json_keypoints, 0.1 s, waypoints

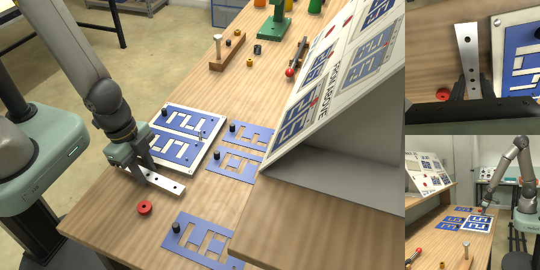R 392 110 22, 28 -3 -96, 10 99 0, 28. Base. Camera 745 -244 600, -34 63 -70, 91 42 -6
{"arm": {"points": [359.2, 113.5, 136.8, 390.0, 86.5, 21.5, 394.8, 134.1, 21.6]}, "base": [0.0, 0.0, 0.000]}

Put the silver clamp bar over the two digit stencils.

{"arm": {"points": [359.2, 116.7, 178.9, 391.8, 102.9, 63.8, 393.8, 122.8, 63.7]}, "base": [0.0, 0.6, 0.000]}
